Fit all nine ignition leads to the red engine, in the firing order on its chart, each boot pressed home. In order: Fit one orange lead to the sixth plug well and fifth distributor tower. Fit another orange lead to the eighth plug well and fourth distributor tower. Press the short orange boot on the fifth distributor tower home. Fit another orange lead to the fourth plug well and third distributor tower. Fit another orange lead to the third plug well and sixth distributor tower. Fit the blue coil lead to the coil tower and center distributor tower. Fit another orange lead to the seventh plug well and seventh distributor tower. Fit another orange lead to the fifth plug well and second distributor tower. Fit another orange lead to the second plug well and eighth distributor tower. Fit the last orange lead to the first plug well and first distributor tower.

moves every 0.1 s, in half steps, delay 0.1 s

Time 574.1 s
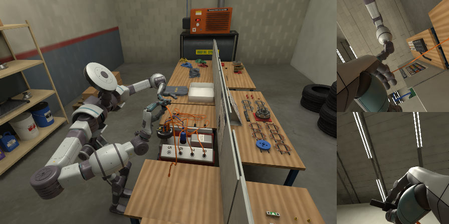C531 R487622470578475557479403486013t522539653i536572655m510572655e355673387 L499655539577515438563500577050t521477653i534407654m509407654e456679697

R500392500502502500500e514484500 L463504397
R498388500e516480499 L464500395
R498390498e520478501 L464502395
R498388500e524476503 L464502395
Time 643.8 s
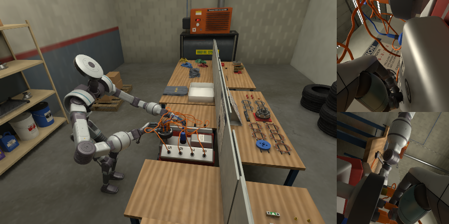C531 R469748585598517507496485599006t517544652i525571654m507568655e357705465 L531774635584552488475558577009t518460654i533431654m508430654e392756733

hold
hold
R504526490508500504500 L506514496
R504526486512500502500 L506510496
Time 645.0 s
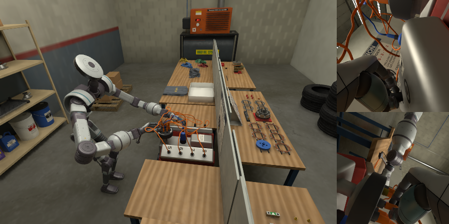C531 R469749586598519505496492600006t516544652i525571654m507569656e360702465 L531774635585552488475559577009t518460654i533432654m508430654e392756733

R512518488515500517500
R509516484520500507500
R502520486514502494500e466552501
R498520488506502488500e472546503
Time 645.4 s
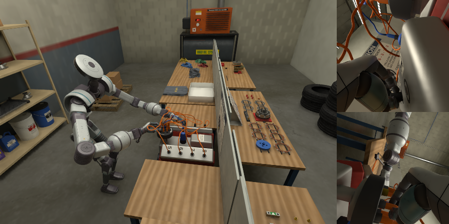C531 R469750585597522508496481598006t516545652i525572654m508570656e356708465 L531774635585552488475559577009t518460654i533432654m508430654e392757733

R500520492498502490500
R500518496492502496500
hold
R502518494496500502500
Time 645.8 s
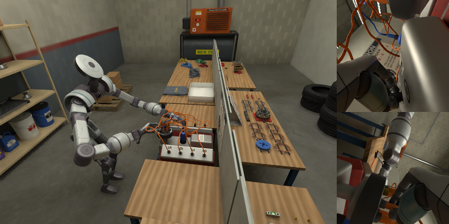C531 R469750585598517507496484599006t516545652i525571654m508570656e355710465 L531774635585552488475559577009t518460654i533432654m508430654e392757733

hold
hold
hold
hold
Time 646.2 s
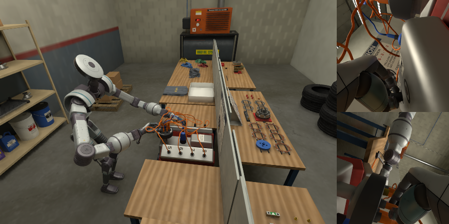C531 R469750585598517507496485599006t516545652i525571654m508570656e355709465 L531774635585552488475559577009t518460654i533432654m508430654e392757733

hold
hold
R500512496 L502514494
R500506500 L502504498
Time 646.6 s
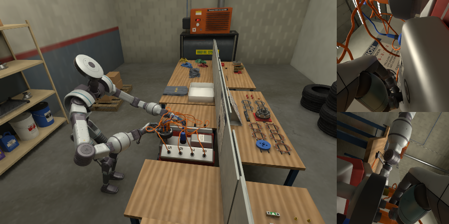C531 R469750585598517507496485599006t516545652i525571654m508570656e355709465 L531774635584552488475559577009t518460654i533432654m508430654e392756733

R500500500 L502498500
R500494498 L502494502
R500494498 L502494502
hold
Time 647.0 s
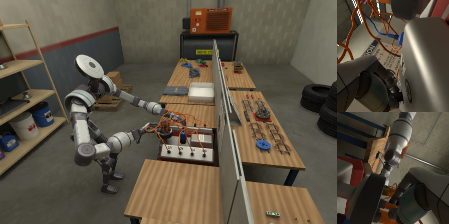C531 R469749585598518507496485599006t517544652i525571654m508569656e356708465 L531774635584553488474558577009t519461654i533432654m508430654e392755735

hold
R498498500t510543478i503475489m499475485 L502498500t508451476i496522490m499523488
R496500500t507525490i505486494m500489492 L500498500t505472489i499507496m500508494
R484496499t504501499i504501499m501504497 L486492504t503499498i501489500m501491499
